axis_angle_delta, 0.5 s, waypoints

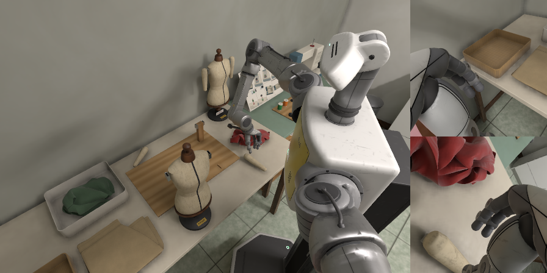R 238 -427 99, -19 37 -91, -47 -85 -24, 50, tips 13 18 134, 26 84 135, 6 84 135, -11 43 71. L 400 463 305, 18 -38 -91, -90 -43 0, 61, tips 12 -13 134, 25 -89 135, 7 -89 136, -11 -44 71. Base. Camera 260 516 1063, 19 -70 -69, -97 -24 -3

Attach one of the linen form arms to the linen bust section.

right position: -1.1 2.4 -7.0; rotation: -0.87 -0.45 -0.19 0.3; gripper: 5.0; thumb: 0.0 0.0 0.0; index: 0.0 0.0 0.0; middle: 0.0 0.0 0.0; ring: 0.0 0.0 0.0
left position: 0.1 0.1 -0.1; rotation: -0.95 0.30 0.07 0.1; gripper: 6.1; thumb: 0.0 0.0 0.0; index: 0.0 0.0 0.0; middle: 0.0 -0.1 0.0; ring: 0.0 0.0 0.0
